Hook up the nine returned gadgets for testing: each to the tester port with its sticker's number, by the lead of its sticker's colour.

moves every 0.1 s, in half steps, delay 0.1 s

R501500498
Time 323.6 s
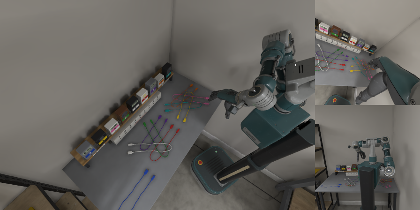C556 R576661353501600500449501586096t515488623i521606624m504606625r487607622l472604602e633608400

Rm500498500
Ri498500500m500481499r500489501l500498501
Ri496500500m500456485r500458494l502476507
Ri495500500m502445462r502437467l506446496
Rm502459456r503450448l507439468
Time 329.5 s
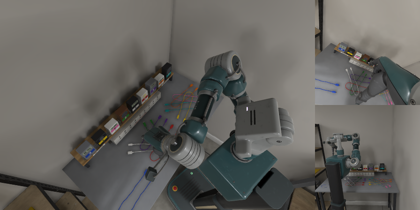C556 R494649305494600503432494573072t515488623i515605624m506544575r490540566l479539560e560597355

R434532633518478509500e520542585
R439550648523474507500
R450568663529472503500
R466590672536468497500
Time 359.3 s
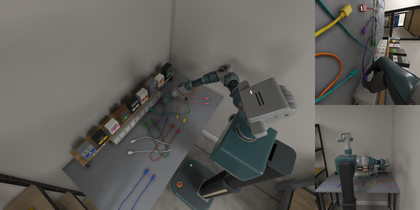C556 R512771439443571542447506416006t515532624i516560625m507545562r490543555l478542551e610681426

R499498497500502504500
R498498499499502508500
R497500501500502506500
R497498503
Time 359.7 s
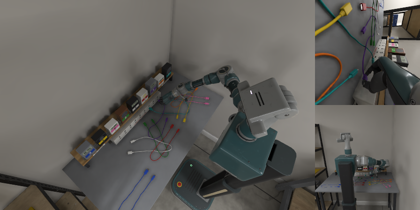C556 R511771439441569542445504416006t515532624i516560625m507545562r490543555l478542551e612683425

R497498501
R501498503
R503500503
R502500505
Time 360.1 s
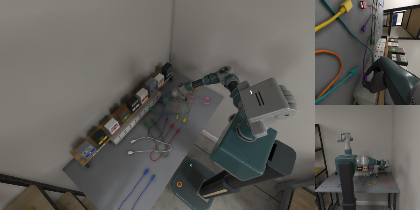C556 R511771440441569542445504416006t515532624i516560625m507545562r490543556l478542551e612684425

hold
R497498501503502499500t501508498
R494498500503504499500t501509498i502489497
R493498497t501511497i502487496
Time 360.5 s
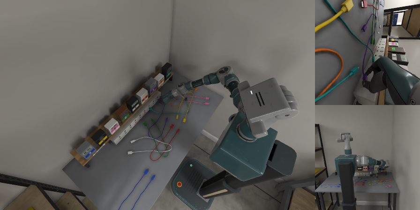C556 R511772441441569543444505417006t515532624i516560625m507545562r490543555l478542551e611684425

Rt501513496i503485495
Rt501515495i503484494
Rt501517494i503482493
Rt501518494i502481492
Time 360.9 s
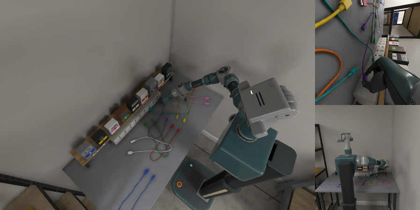C556 R510772441442569544444505417005t515533624i517560625m507545562r490543556l478542551e611684425

hold
Ri503481493
hold
hold
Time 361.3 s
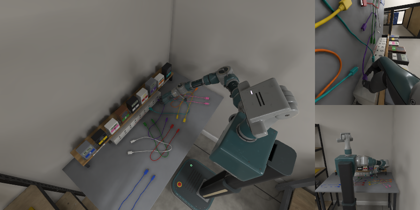C556 R510772441442569544444505417005t515533624i516560625m507545562r490543555l478542551e611684425

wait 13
R498498499t502524491i505474488m500500501r500500501
R494498504503498499500t503533485i507466482
R491496507t503534484i507466481
R490494509497496503500i507465481
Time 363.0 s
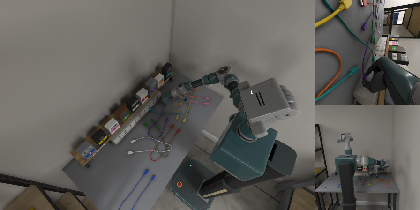C556 R510772441442569544445506417004t515533624i516559625m507545563r490543556l478542551e610683425

R489496511497496501500r500500499
R489500511509496495500
R488500508516498491500
R488494508514500493500
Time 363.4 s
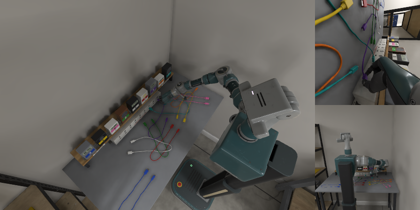C556 R510772442442569543448508415004t516534624i516560625m507545563r490543556l478542551e608682426

R489494511504500500500
R488498514490500509500
R490502515484502513500
R491498512
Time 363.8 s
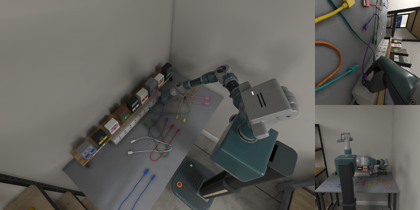C556 R509771442440569541448505415004t517534624i516560625m507545563r490543556l478542551e608684425

R492494510504502500500t500532485m500500499
R489496511514502493500
R488498513514502493500
R488498514505502498500
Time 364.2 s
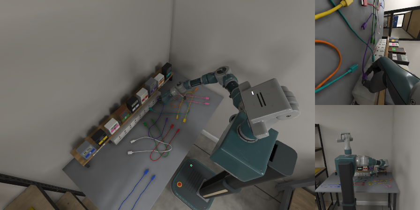C556 R509771442442569543448508415004t517534624i516560625m507545562r490543556l478542551e607682426

R490496515499502504500
Rt502534484i507466481
hold
hold
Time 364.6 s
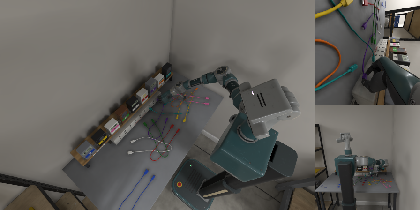C556 R509771442441569542448507415003t518534624i516560625m507545562r490543556l478542551e607683425

R489496511
R486496507
Rt501532485i507464481
R490496509
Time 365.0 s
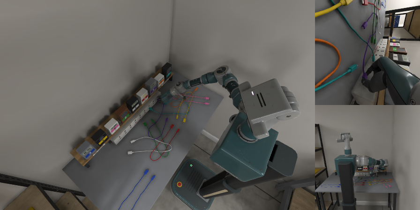C556 R508771442441569542448507415003t519535624i515561625m507545562r490543556l478542551e607683426

R494496504501502503500
R501498498499504502500
R504498495499506502500
R505500493499504502500
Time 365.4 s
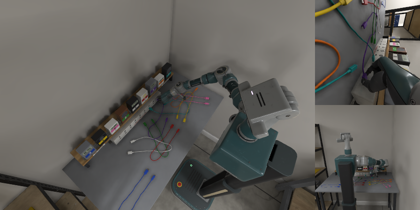C556 R508771442441569543446507416003t519535624i516560625m507545562r490543556l478542551e608683426

hold
Rt499526489i505470486
Rt499518493i504478491m500501499r500501499l500501499
Rt498514495i503482493
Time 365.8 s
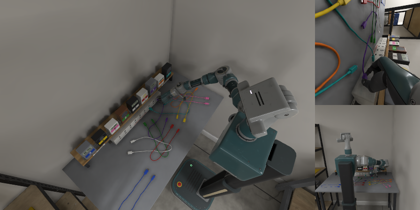C556 R509771442441568543445506417004t517534624i516561626m507545562r490543556l478542551e609683425

Rt499511497i501486495
R504500495t499504499i499494498m500499501r500499500l500499501
Rt501500500i499500500
Rt501500500i500501500
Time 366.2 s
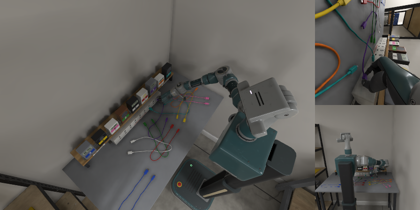C556 R509771442441568543445506417006t517533624i517562626m507545562r490543555l478542550e609683425

Rt501499500i500501500
Rt500498500i500502500
Rt500494499i500505499m500500502r500500502l501500501
Rt499492500i499508499m500499506r500499504
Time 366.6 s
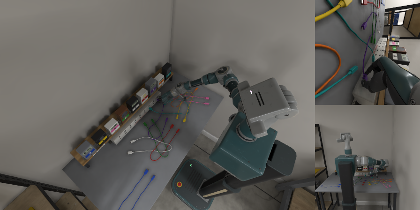C556 R509771441441569543445506417009t517531624i516564626m507545563r490543556l477541551e610683425

Rt498493500i499506499r500498507l501498505
Ri499502500m499500506r500499504l500499503
R502494494m499500506r500500504l501499505
R512478487r500500502l501499504
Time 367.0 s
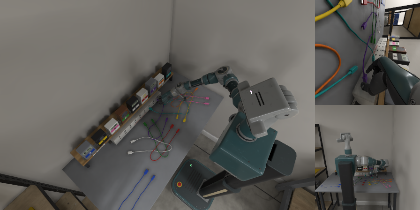C556 R509771441441569543445506417019t516523624i515571625m506544570r490541562l478540555e610683425

R527458476499500502500r500500502l501499504
R551440458497500503500m500500502r500500502l500500502
R572430443495500502500l500500501
R578438441494500504500r500499501
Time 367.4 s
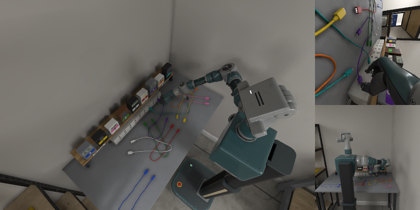C556 R517762435441569542445504417019t515523624i515571625m506544574r490541565l479539559e623674427

R566452449494500504500r500499501
R539474468
R512490487497498501500
hold
